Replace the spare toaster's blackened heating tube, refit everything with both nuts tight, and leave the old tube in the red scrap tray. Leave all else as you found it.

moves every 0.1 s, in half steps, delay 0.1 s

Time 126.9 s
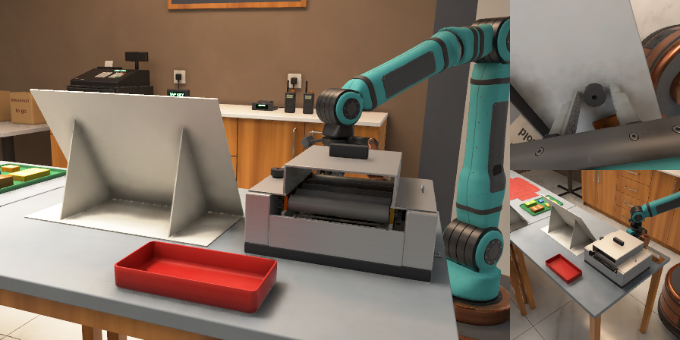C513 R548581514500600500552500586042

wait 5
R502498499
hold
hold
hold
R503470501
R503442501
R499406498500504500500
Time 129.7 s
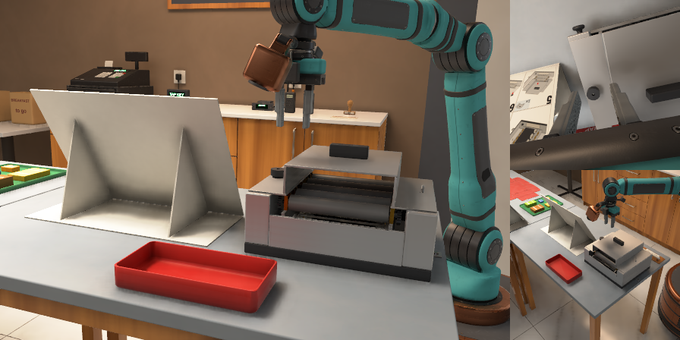C513 R517531475500600500591500459042

R481560472500530500500
R495540494
hold
R501504502
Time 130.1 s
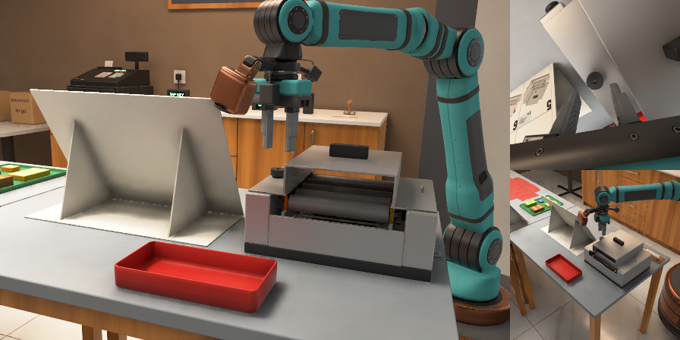C513 R512540468501600500578500437042

hold
R503500500500500500500
hold
hold
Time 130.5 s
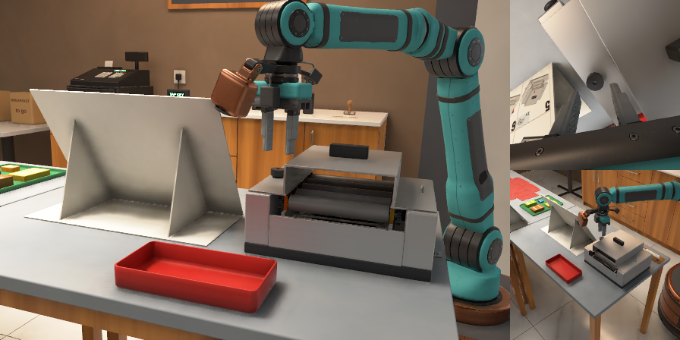C513 R512542468500600500578500437042

R501514502
R503532503
R503546503
R503546503
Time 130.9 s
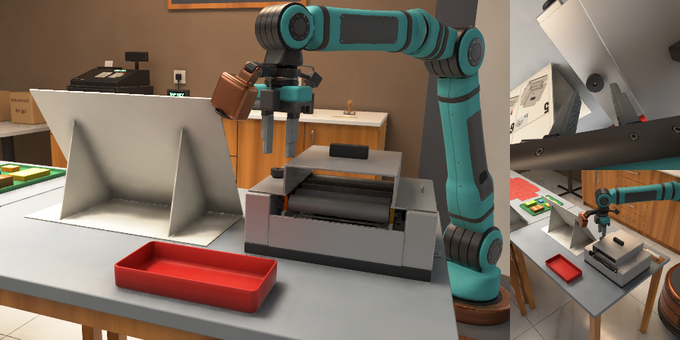C513 R512543468500600500578500437042

R503538500
R503530500
R503516500
hold
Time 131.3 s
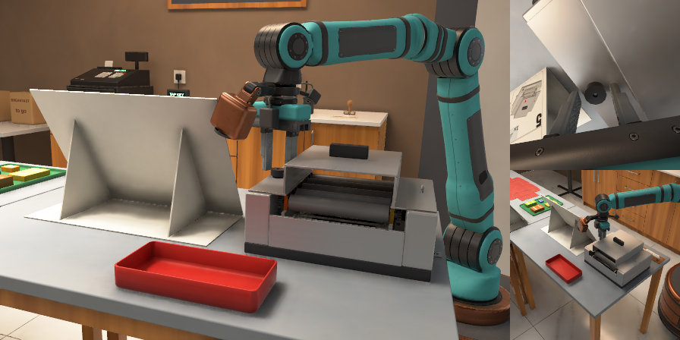C513 R512552468500600500578500437042

hold
R501496502500500500460
R501496502500500500460
R501498502500500500470
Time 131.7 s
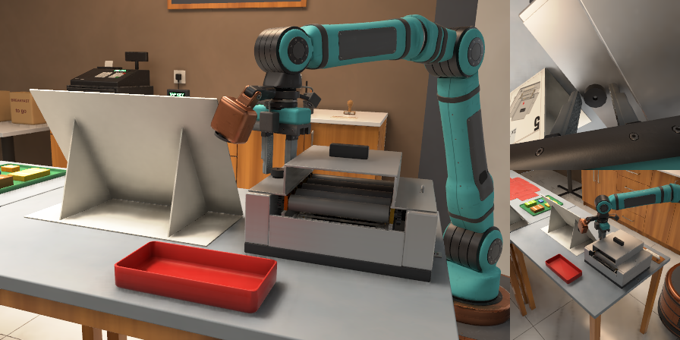C513 R512553468500600500578500437029

hold
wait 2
R500498500500458500500
R500498500500416500500
R500498500500382500500
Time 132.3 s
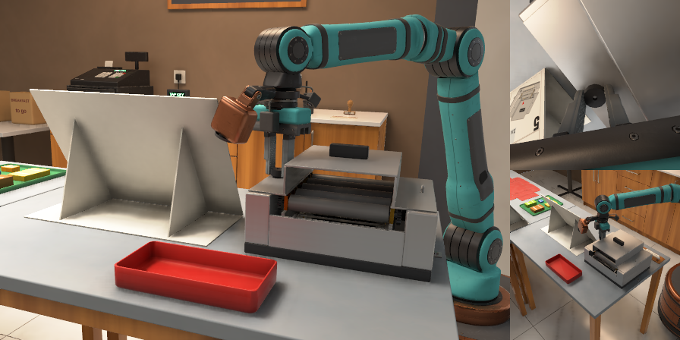C513 R512553468500600500581500441027

R501498502500376500500
R501498502500376500500
R500498502500378500500
R500498500500378500500
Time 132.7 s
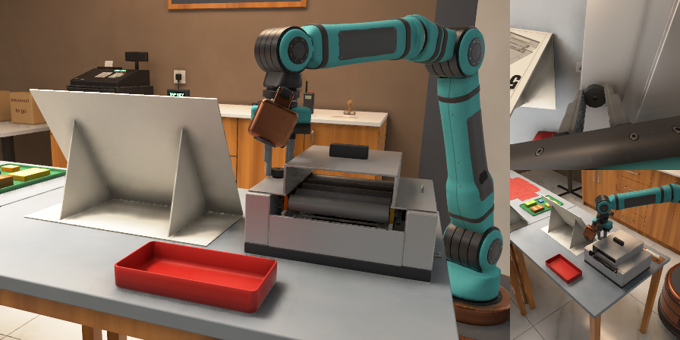C513 R512553468500600500600500501027

R500498500500378500500
R502498501500378500500
R502498501500378500500
R501498502500376500500
